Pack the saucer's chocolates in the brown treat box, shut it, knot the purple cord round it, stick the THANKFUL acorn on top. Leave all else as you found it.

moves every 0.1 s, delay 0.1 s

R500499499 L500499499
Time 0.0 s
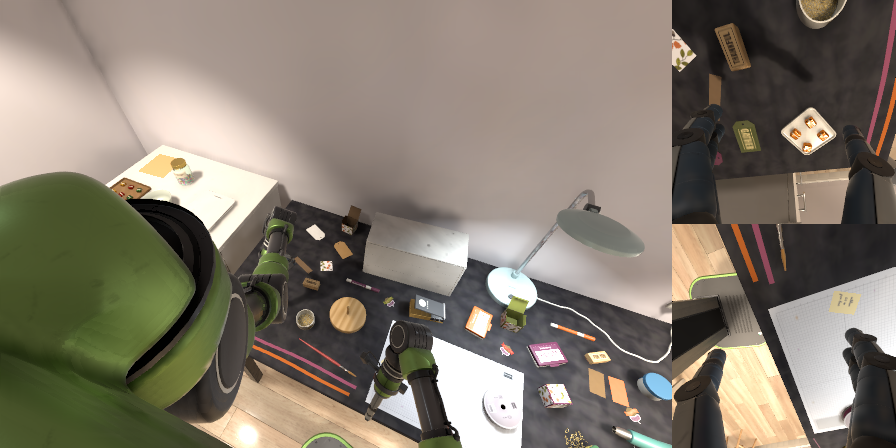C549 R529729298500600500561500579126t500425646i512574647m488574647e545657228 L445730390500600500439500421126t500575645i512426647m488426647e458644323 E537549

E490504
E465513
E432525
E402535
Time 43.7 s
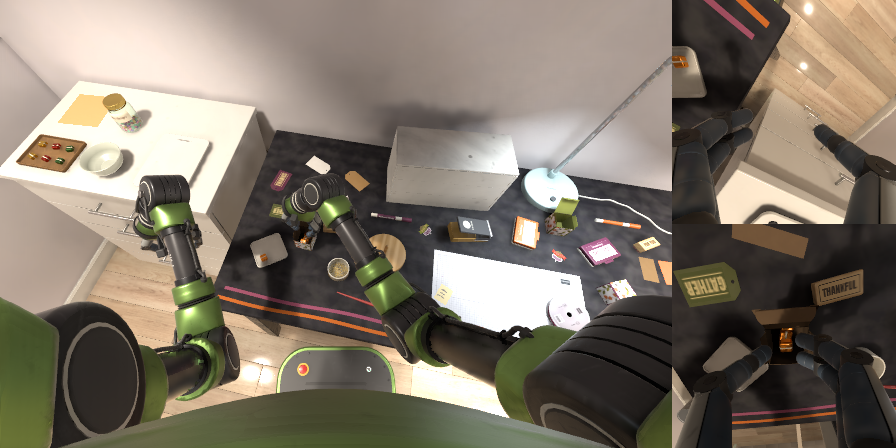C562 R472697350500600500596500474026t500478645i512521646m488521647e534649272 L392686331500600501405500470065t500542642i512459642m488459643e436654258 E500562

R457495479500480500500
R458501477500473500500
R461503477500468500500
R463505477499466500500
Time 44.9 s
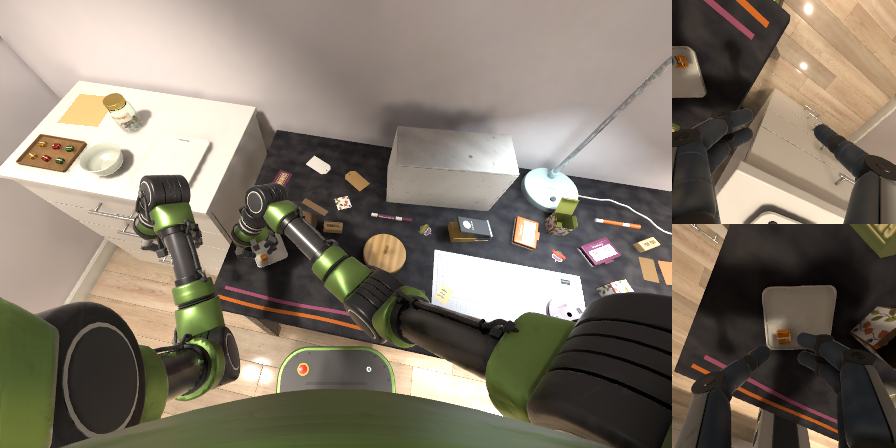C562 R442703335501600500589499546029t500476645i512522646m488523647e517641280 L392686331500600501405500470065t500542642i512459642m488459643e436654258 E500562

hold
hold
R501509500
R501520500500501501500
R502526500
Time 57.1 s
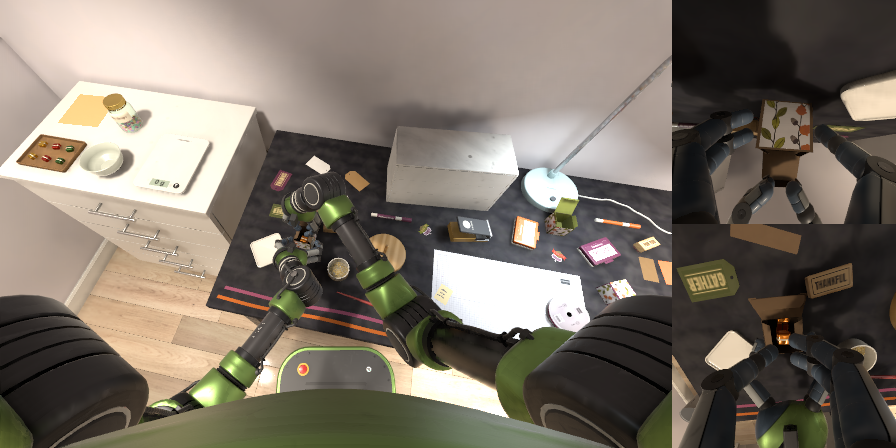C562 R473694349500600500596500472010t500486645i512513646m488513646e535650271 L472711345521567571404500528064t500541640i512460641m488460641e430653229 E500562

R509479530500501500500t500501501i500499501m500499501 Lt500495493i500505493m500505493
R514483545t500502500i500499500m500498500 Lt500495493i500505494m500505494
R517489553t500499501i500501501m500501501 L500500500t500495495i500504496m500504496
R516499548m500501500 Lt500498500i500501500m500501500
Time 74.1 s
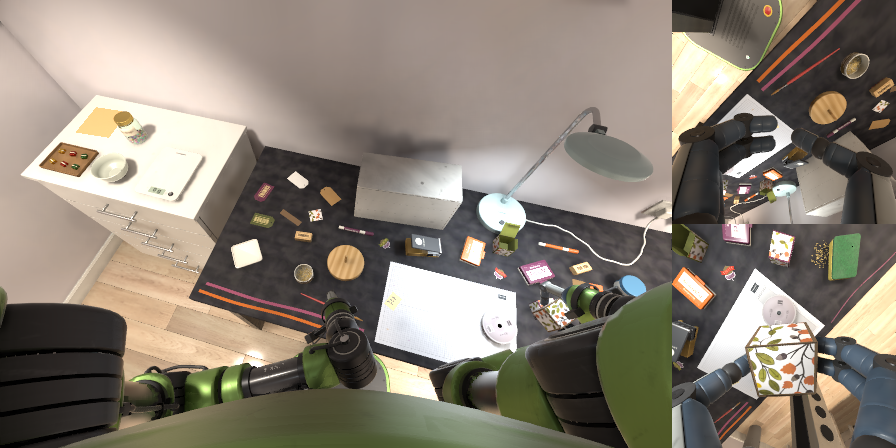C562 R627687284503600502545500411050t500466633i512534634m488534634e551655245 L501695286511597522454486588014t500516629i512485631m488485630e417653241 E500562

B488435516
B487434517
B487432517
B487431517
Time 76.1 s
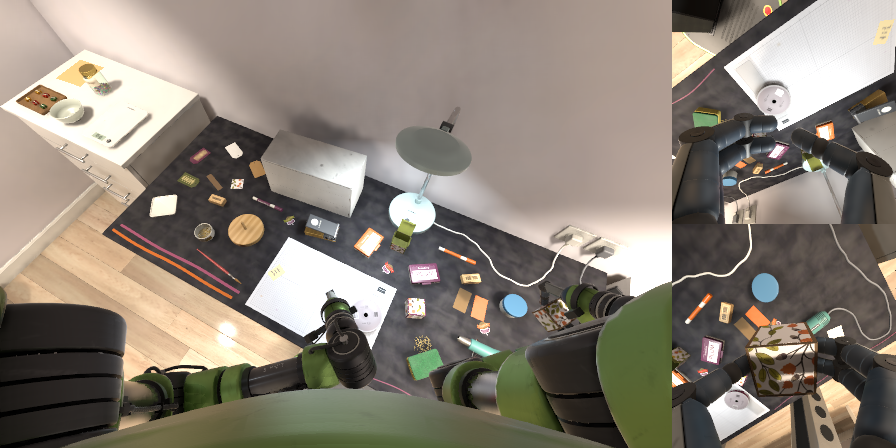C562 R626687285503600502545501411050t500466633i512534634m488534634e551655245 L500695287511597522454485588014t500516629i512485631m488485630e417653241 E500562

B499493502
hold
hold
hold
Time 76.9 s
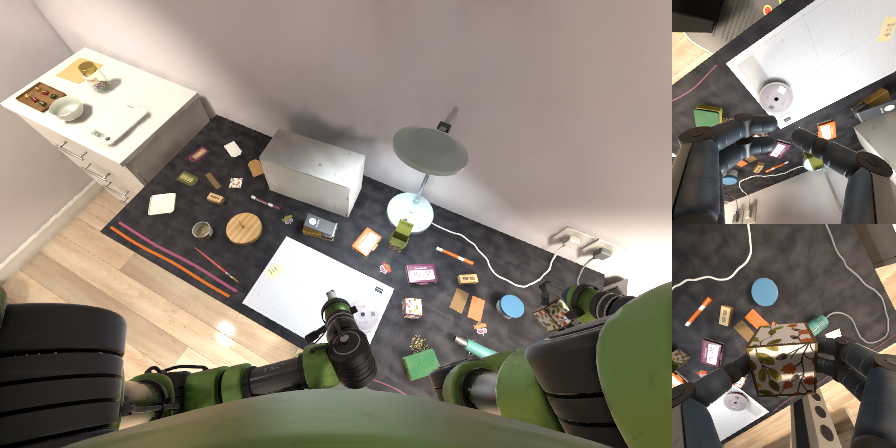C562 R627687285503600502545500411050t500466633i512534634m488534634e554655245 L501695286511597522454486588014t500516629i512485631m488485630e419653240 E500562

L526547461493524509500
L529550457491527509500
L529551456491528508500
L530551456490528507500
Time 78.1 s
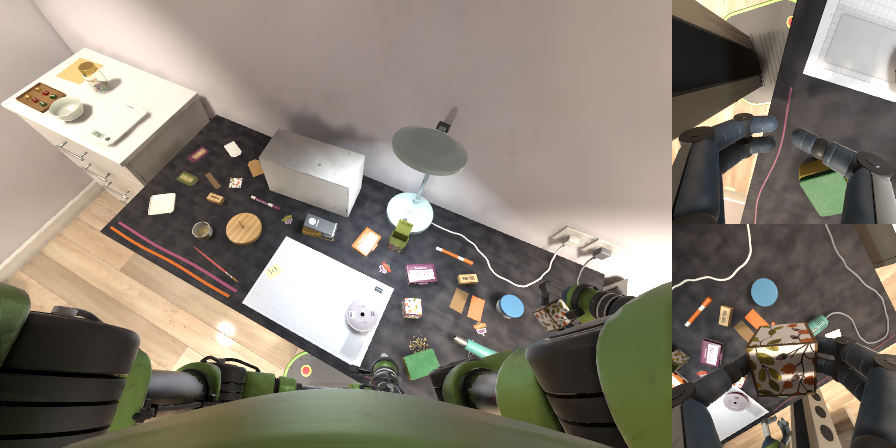C562 R627687285503600502545500411050t500466633i512534634m488534634e553655245 L525743251497600492530508595014t500516629i512485631m488485630e440655245 E500562

hold
L499501500
hold
hold
hold
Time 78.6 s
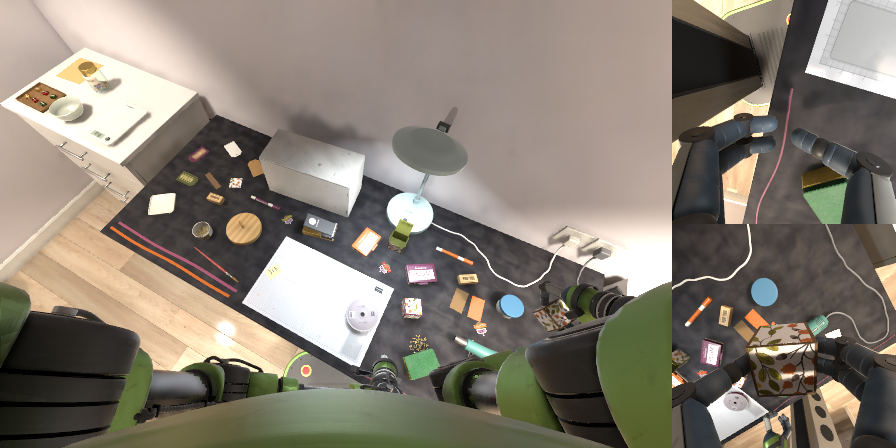C562 R627687285503600502545500411050t500466633i512534634m488534634e553655245 L525746251497600492531509595014t500516629i512485631m488485630e442655245 E500562

hold
L499500500
L498500500
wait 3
L500509500
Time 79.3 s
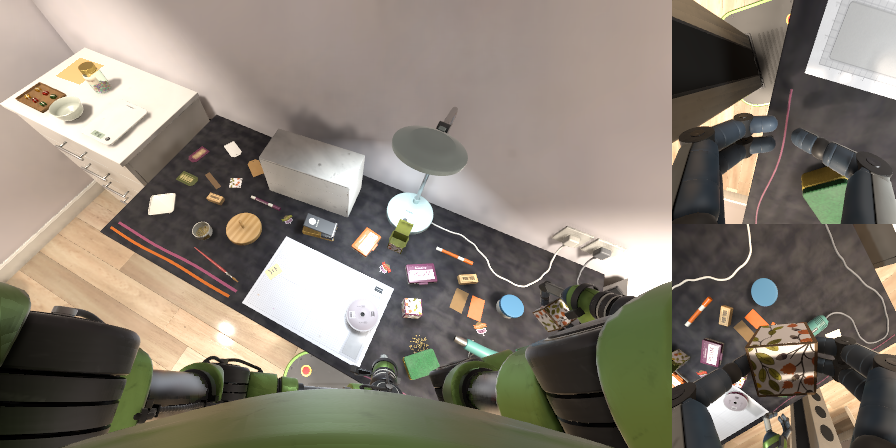C562 R627687285503600502545500411050t500466633i512534634m488534634e554655245 L525746251497600492531509595014t500516629i512485631m488485630e442655245 E500562

L500518501
L500523501499499499500
L500521501t500496500i500505499m500504500
L499515501m500505500
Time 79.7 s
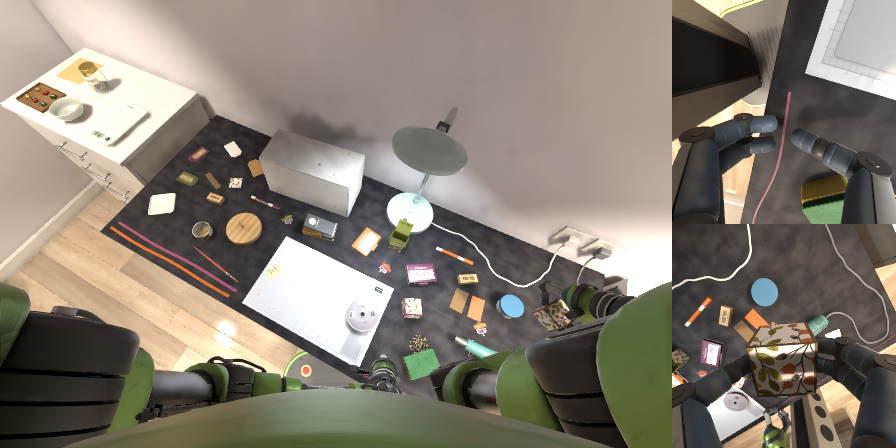C562 R627687285503600502545500411050t500466633i512534634m488534634e553655245 L525751251497600492531509595013t500516629i512485631m488485630e444655245 E500562

L500507502500500500500t500495500i500505500
L500502503t500496500i500505500m500505500
L500501503t500496501i500505500m500505500
L500501503t500497501i500505500m500505500
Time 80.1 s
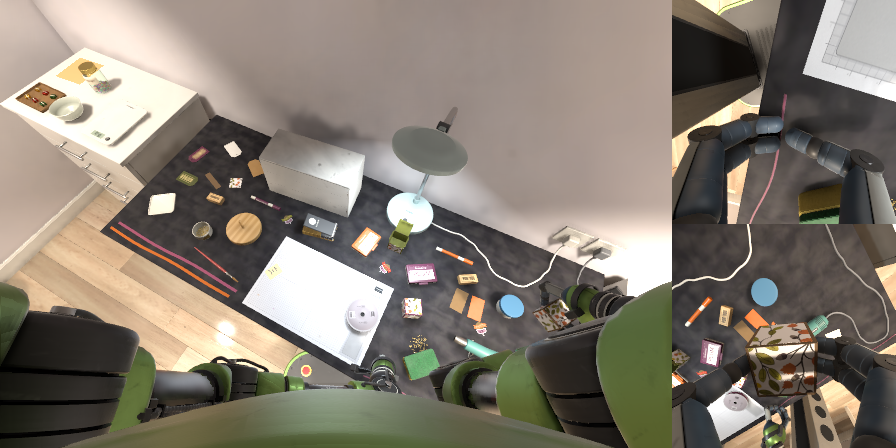C562 R627687285503600502545500411050t500466633i512534634m488534634e553655245 L526754252497600491531509595001t500509628i512491631m488490631e446655245 E500562

L500501503t500497501i500505500m500505500
L500501503t500496501i500505500m500505500
L500501503t500496501i500505500m500505500
L500501503t500496501m500505500
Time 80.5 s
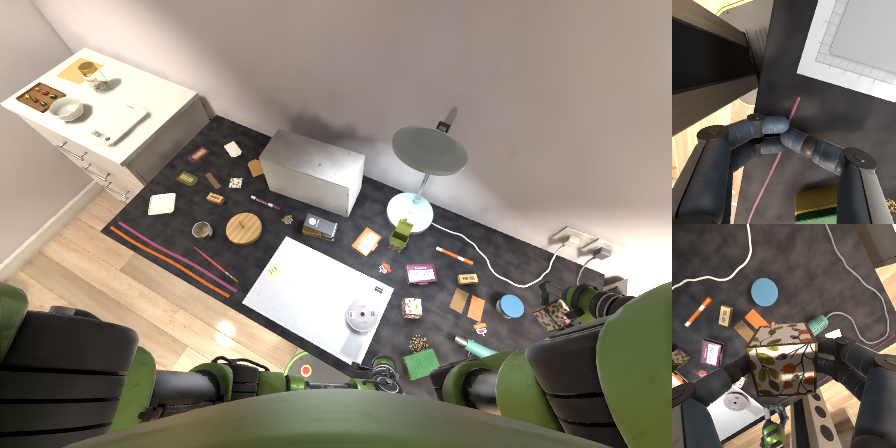C562 R627687285503600502545501411050t500466633i512534634m488534634e554655245 L526754253497600491531509595000t500505629i512496631m488496631e446655245 E500562

L500501503t500499499i500502498m500502499
Lt500496497i500506497m500505497
Lt500492495i500509495m500508495
Lt500491494i500509495m500509495
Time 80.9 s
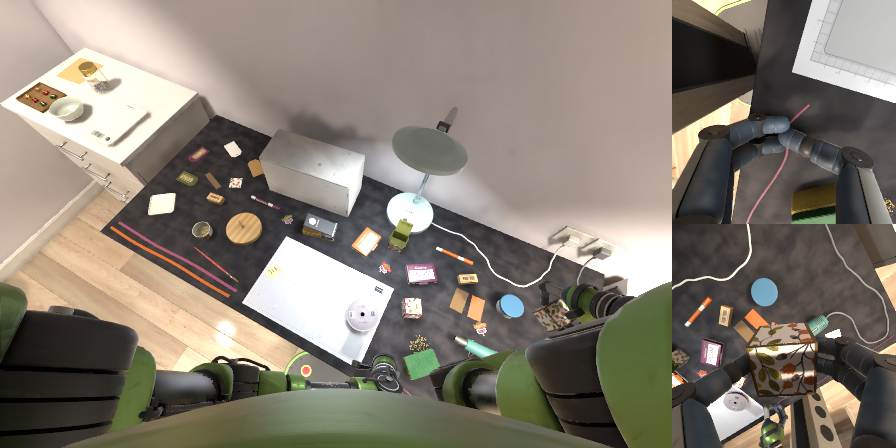C562 R627687285503600502545501411050t500466633i512534634m488534634e554655245 L526754254497600491531509595000t500503628i512497631m488496631e447655245 E500562

hold
hold
L497490500
L494478502501499500500
L488462509503497499500
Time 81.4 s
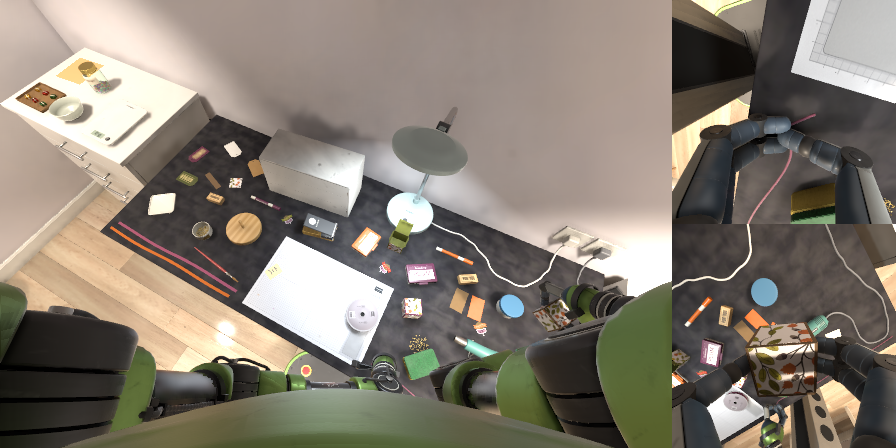C562 R627687285503600502545501411050t500466633i512534634m488534634e553655245 L526753254497600491531509595000t500503628i512498631m488498631e446655245 E500562

L481450516505495498500
L474442522507494498500
L473442523507494498500
L480458517505495499500
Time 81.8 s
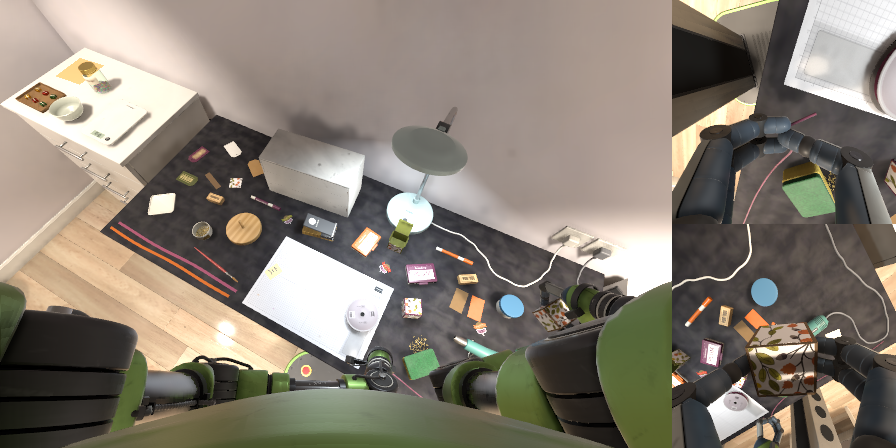C562 R627687285503600502545501411050t500466633i512534634m488534634e553655245 L521739259499600496527504596000t500503628i512498631m488498631e435655245 E500562

L489477509
hold
hold
hold
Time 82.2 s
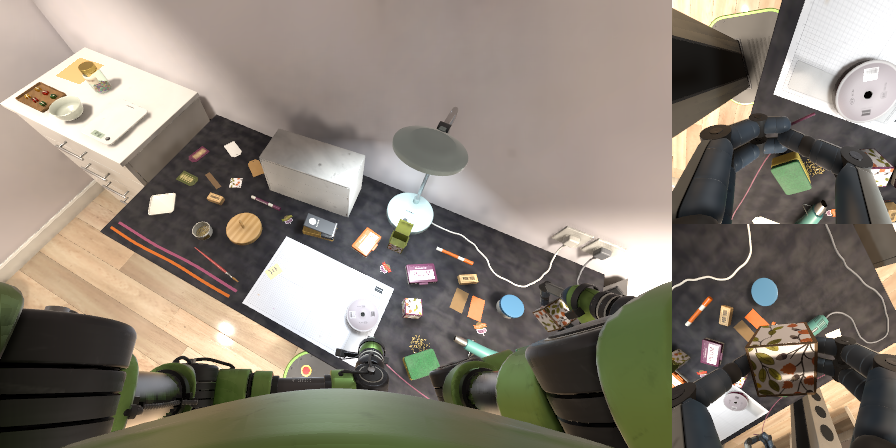C562 R627687285503600502545500411050t500466633i512534634m488534634e554655245 L517728263500600500523500597000t500503628i512498631m488498631e428655245 E500562

L499499500
L496488504501498500500
L490467511501494501500
L485448519500490501500
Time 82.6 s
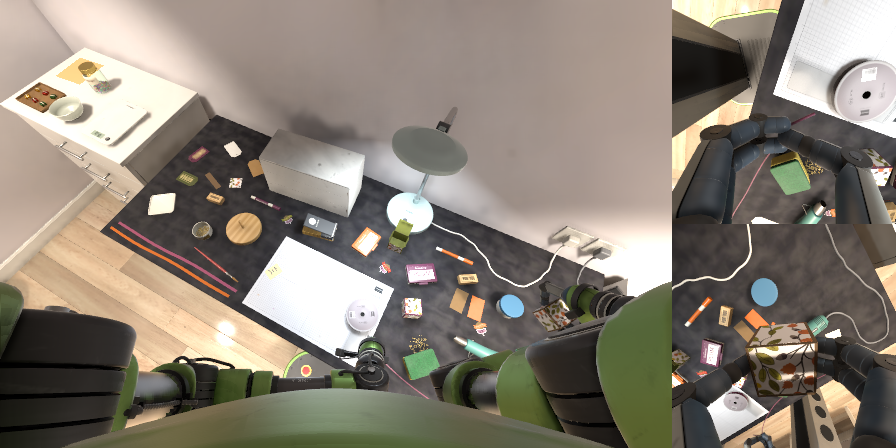C562 R627687285503600502545500411050t500466633i512534634m488534634e553655245 L516728264500600500522500598000t500503628i512498631m488498631e428655245 E500562

L481438524500488502500
L477436526499487502500
L473437528499487502500
L469440531499487502500
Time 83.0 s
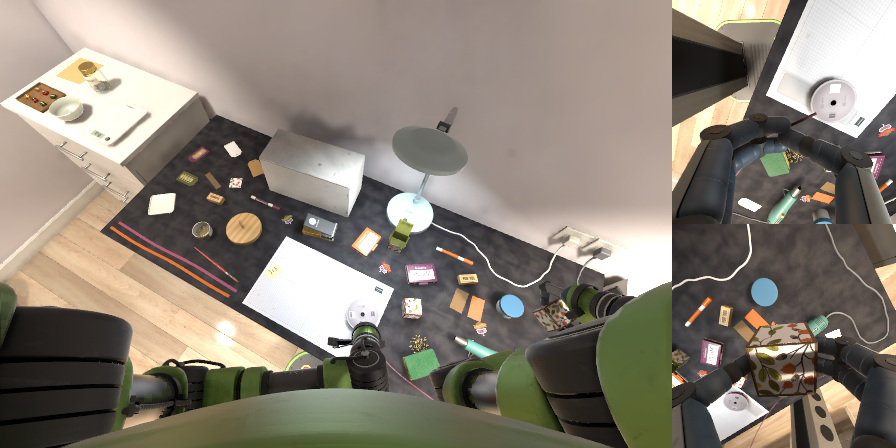C562 R627687285503600502545500411050t500466633i512534634m488534634e554655245 L511709271499600500510500599000t500503628i512498631m488498631e424654243 E500562

L465444534500487502500
L461449537499487503500
L457453539499487503500
L454458542499487502500
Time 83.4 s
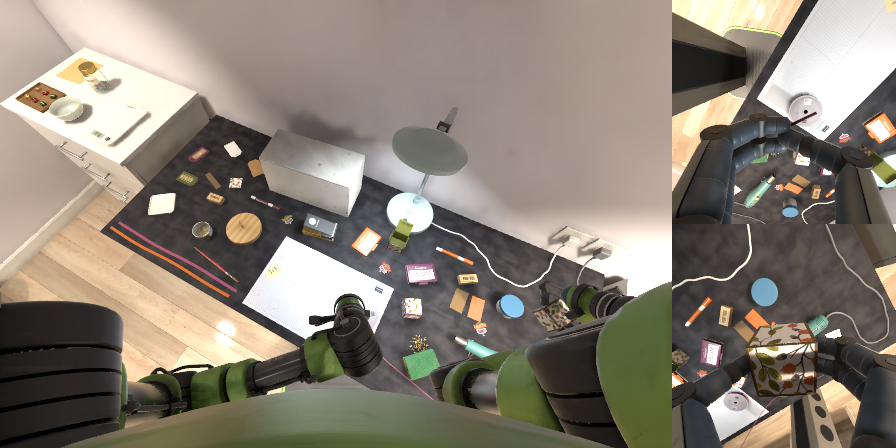C562 R627687285503600502545501411050t500466633i512534634m488534634e554655245 L501690282498600498495502600000t500503628i512498631m488498631e423654240 E500562

L453461543499487502500
L451465545498487502500
L451467546498487502500
L450470548498490501500
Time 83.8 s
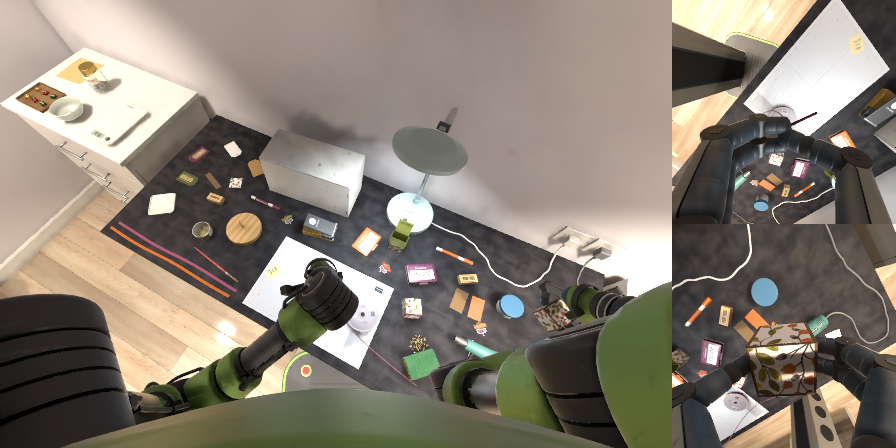C562 R627687285503600502545501411050t500466633i512534634m488534634e554655245 L486677296496600495481504598000t500503628i512498631m488498631e426654235 E500562

L450472549497495501500
L451474552498499500500
L453477554500502499500
L458480558502503499500
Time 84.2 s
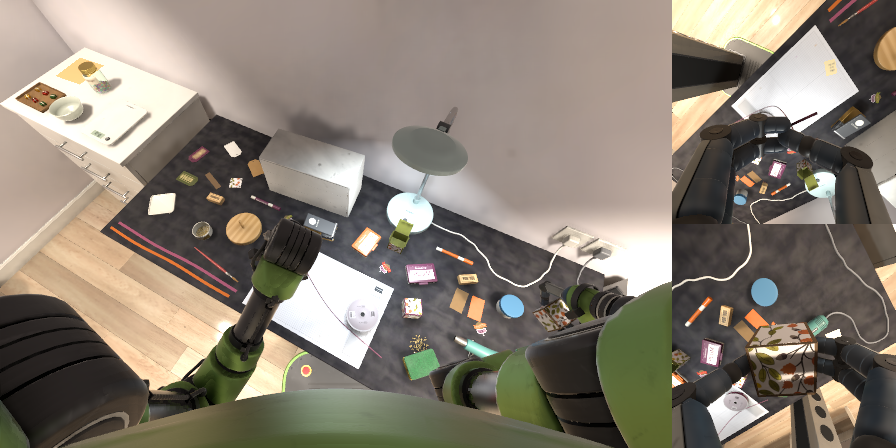C562 R627687285503600502545501411050t500466633i512534634m488534634e554655245 L470668312497600491473508596000t500503628i512498631m488498631e436655239 E500562

L465485563503503499500
L482492563503503499500
L506502560503503500500
L531512548503504500500
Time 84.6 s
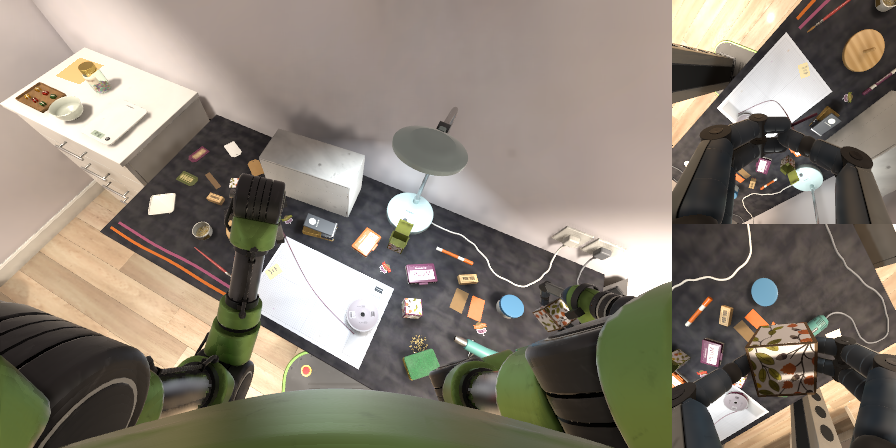C562 R627687284503600502545500411050t500466633i512534634m488534634e554655245 L459662332499600492476507597000t500503628i512498631m488498631e442655252 E500562

L551519534
L562523518503503500500
L567526504503503500500
L567528491503504500500
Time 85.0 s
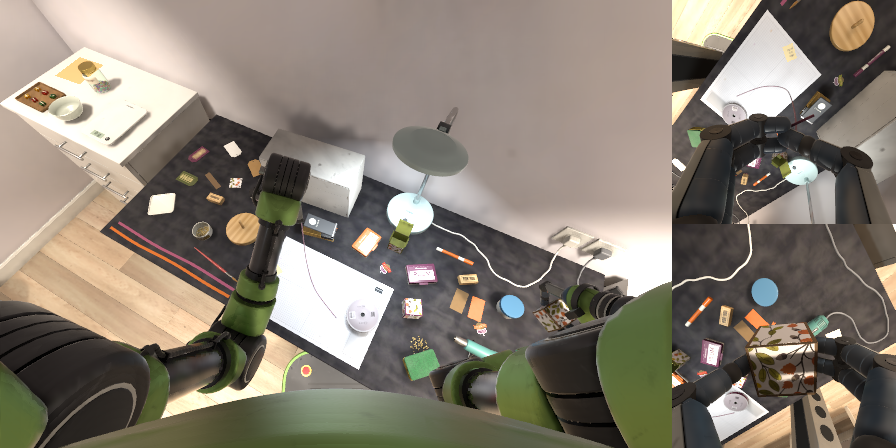C562 R627687284503600502545500411050t500466633i512534634m488534634e554655245 L472667345498600494479505598000t500503628i512498631m488498631e447653262 E500562

L564528480
L556528467502503499500
L545528454502503499500
L532530444502504499500
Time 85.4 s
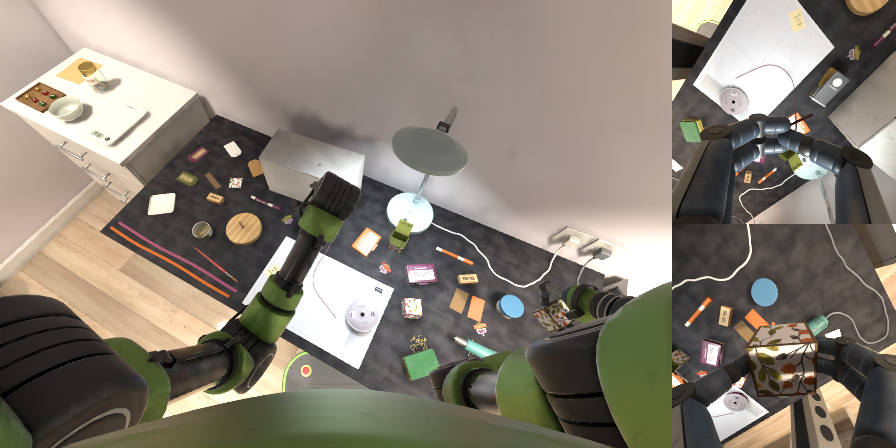C562 R627687284503600502545500411050t500466633i512534634m488534634e553655245 L493677341497600497483503598000t500503628i512498631m488498631e451653260 E500562

L518532438501504499500
L503535438501503499500
L488539441500503499500
L476543447500503499500
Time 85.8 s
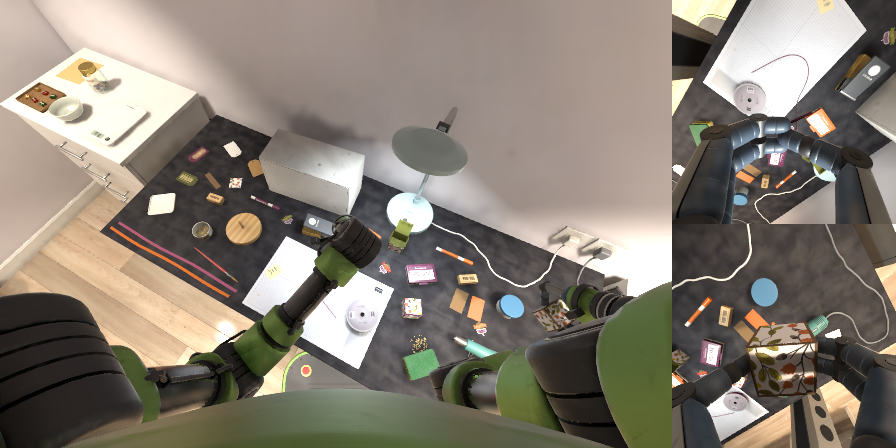C562 R627687284503600502545500411050t500466633i512534634m488534634e553655245 L502687322498600499487501599000t500503628i512498631m488498631e444655249 E500562

L466545454500503499500
L459547462500503499500
L452548471500503499500
L449549480500503499500
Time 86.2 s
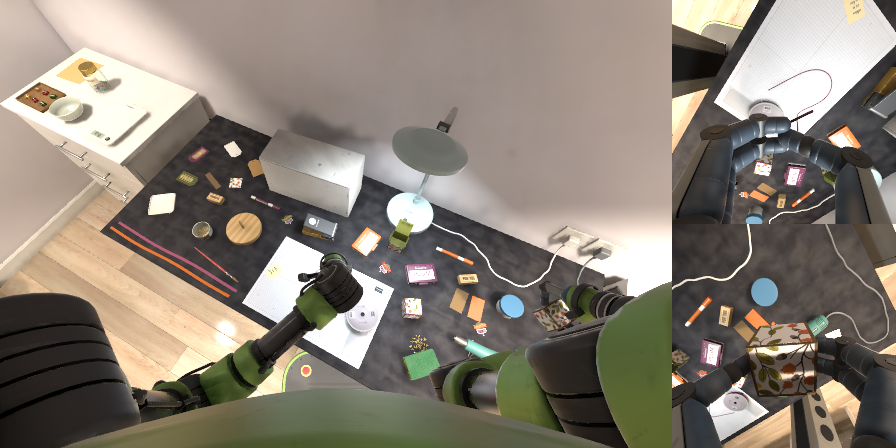C562 R627687285503600502545500411050t500466633i512534634m488534634e554655245 L493702306498600500490500600000t500503628i512498631m488498631e428654235 E500562

L446550488500503499500
L447550497500503499500
L448551505501503499500
L452552513501503499500
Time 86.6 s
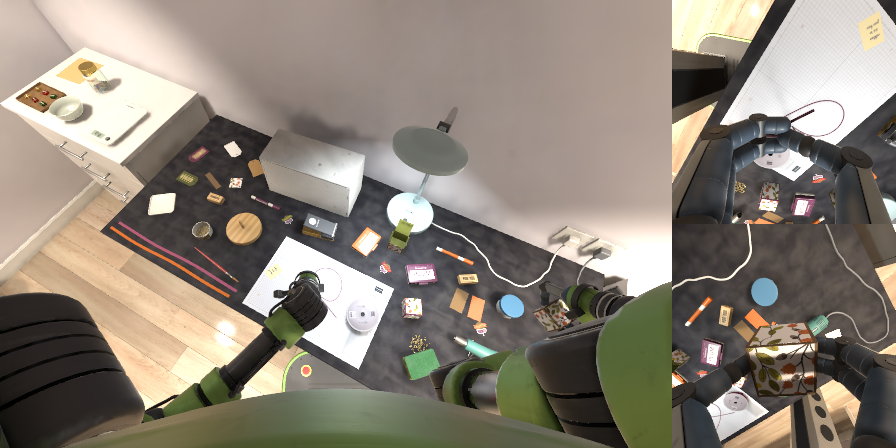C562 R627687285503600502545500411050t500466633i512534634m488534634e554655245 L476718302499600499494501600000t500503628i512498631m488498631e419650222 E500562

L455554519501503500500
L462552524501501500500
L470547527502497500500
L477541528502493500500
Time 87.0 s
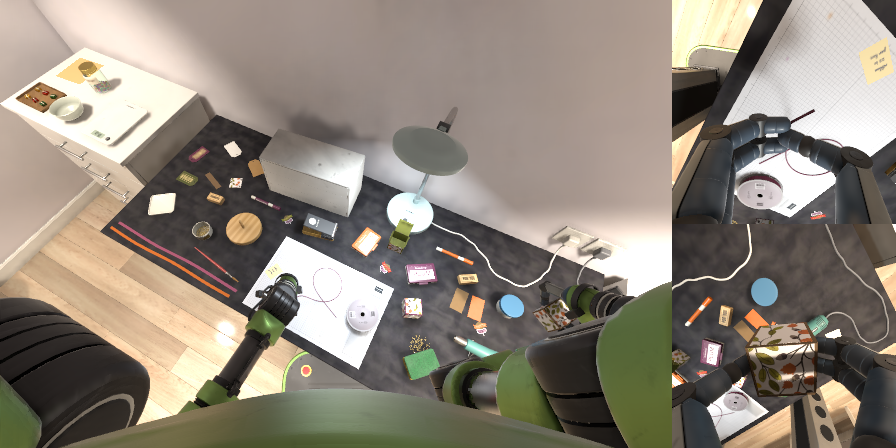C562 R627687285503600502545501411050t500466633i512534634m488534634e554655245 L461736307500600499497501600000t500503628i512498631m488498631e427650217 E500562

L482538528501491500500
L487530523501492500500
L493518514
hold
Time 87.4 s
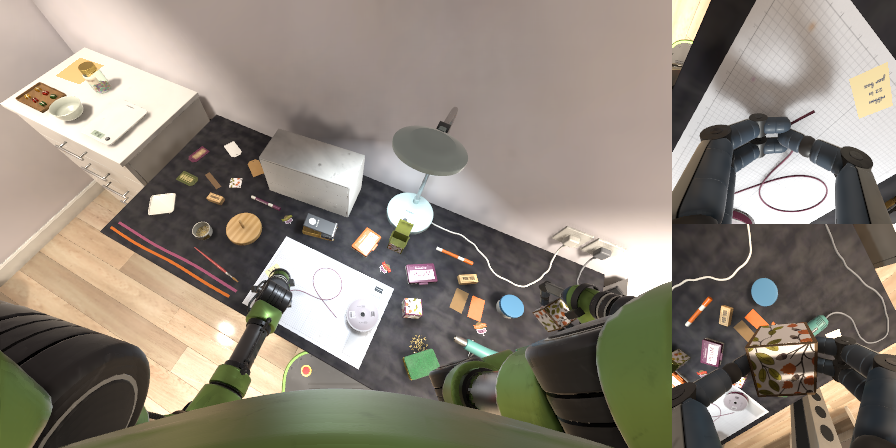C562 R627687284503600502545500411050t500466633i512534634m488534634e554655245 L454749316501600500488500599000t500503628i512498631m488498631e434653225 E500562

hold
L499500500
hold
L499500500501500501500t500492495m500507496
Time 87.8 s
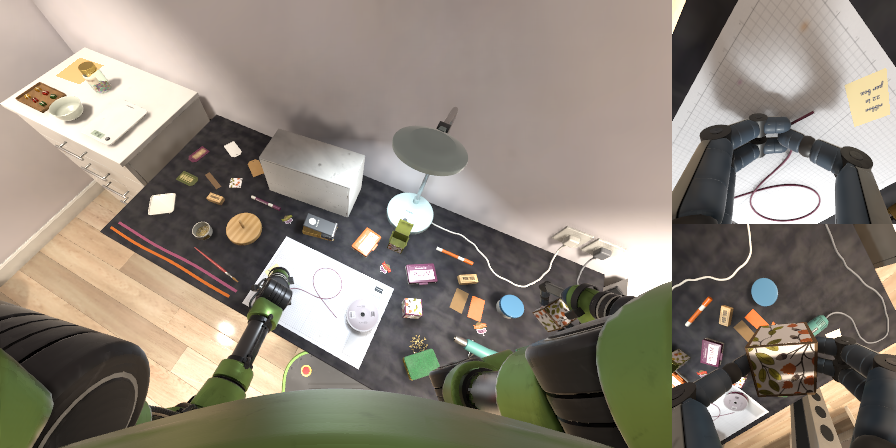C562 R627687285503600502545500411050t500466633i512534634m488534634e554655245 L454751317501600501487499599000t500503628i512498631m488498631e435653227 E500562

L499500500506499502500t500496497i500504497m500503497
L499501501512499503500t500501500i500500499m500499499
L500501501512500502500t500513501i500488500m500488500
L500500502509501501500t500517501i500479500m500479500
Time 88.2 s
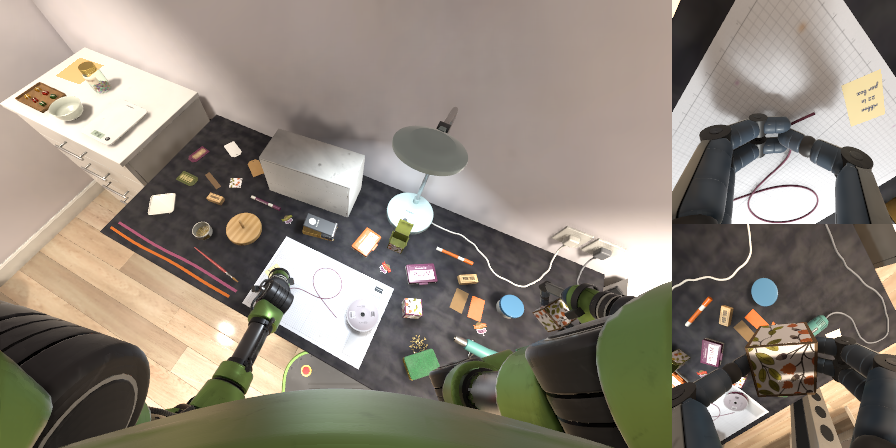C562 R627687284503600502545500411050t500466633i512534634m488534634e554655245 L453752318499600506486494599000t500504628i512497631m488497631e434653226 E500562

L500499503t500526501i500477500m500477500
L499500503t500520500i500480500m500480500
L499500503t500513500
L499500504
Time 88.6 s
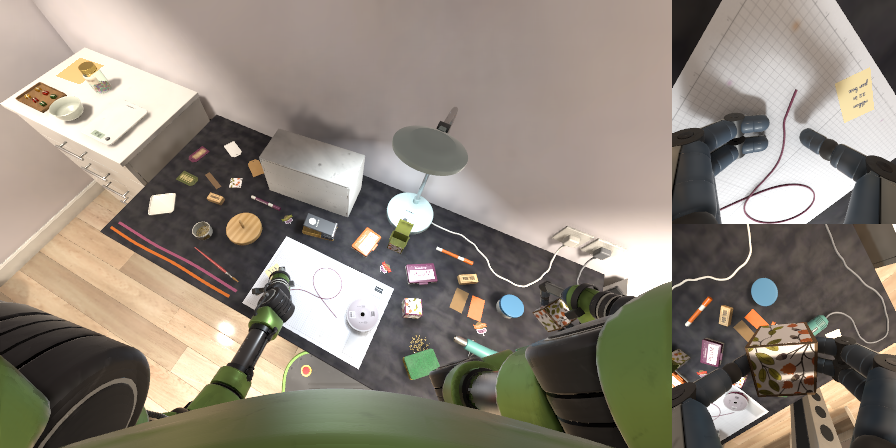C562 R627687285503600502545500411050t500466633i512534634m488534634e554655245 L453752319498599514487486598035t500527630i512475631m488475631e433653225 E500562

L499500504
L499500503
L499500503
L499499503
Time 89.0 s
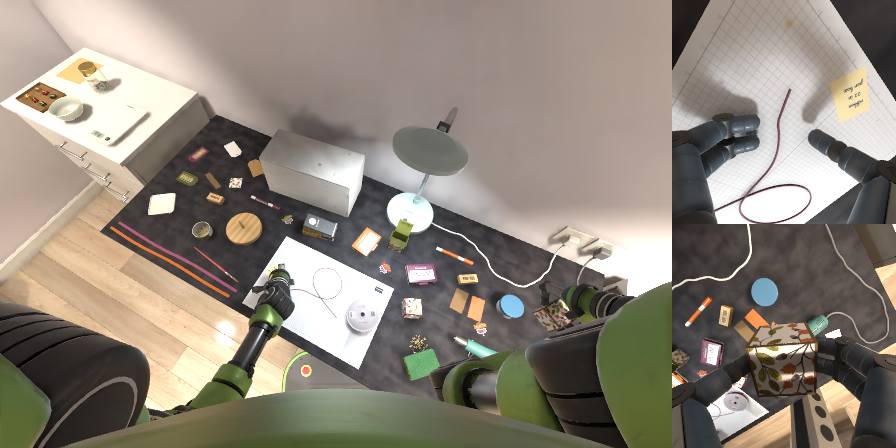C562 R627687284503600502545500411050t500466633i512534634m488534634e554655245 L453752320498599514487486598047t500532630i512469631m488469631e434653226 E500562

L499499503
L499500503
L499500503
L499500504t500504505i500496505m500496505
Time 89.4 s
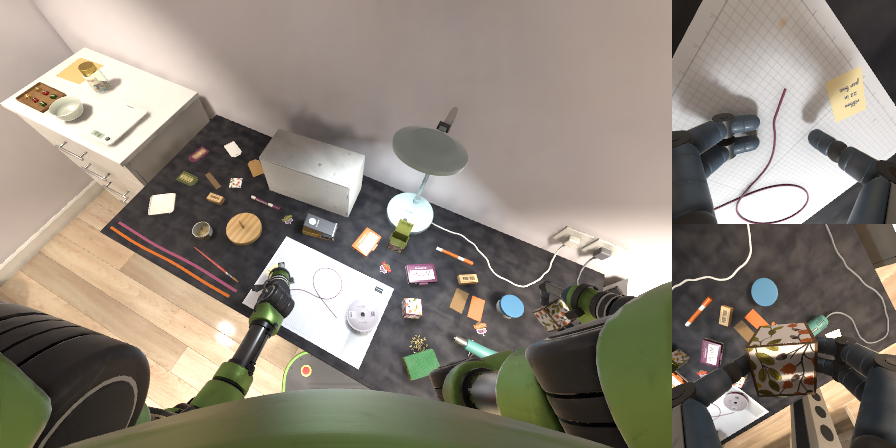C562 R627687285503600502545500411050t500466633i512534634m488534634e554655245 L453752322498599514487486598047t500533630i512469631m488468631e434653227 E500562

L499499504t500512515i500487516m500488516
L499499504t500509514
L498500503i500491512m500491512
L498505503t500503504i500491507m500491507
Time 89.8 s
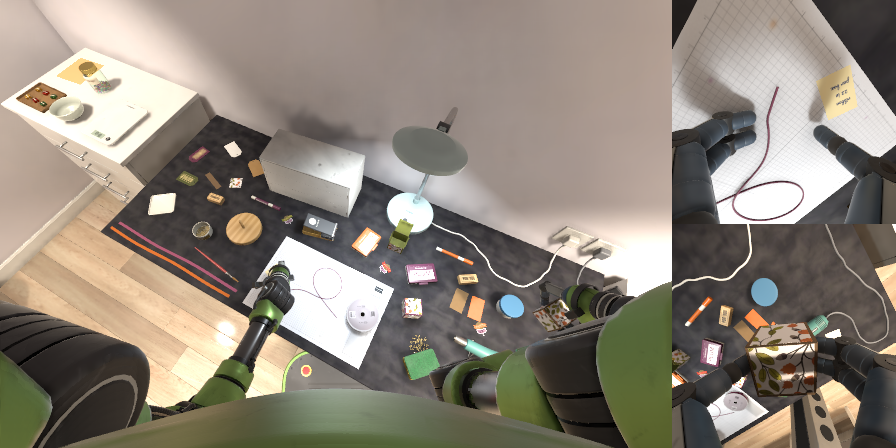C562 R627687285503600502545501411050t500466633i512534634m488534634e554655246 L453750324497599513487486598062t500542642i512463641m488463641e435654228 E500562

L497505505i500489505m500490505
L497505506i500489504m500489504
L497504506i500489503m500489503
L497504505
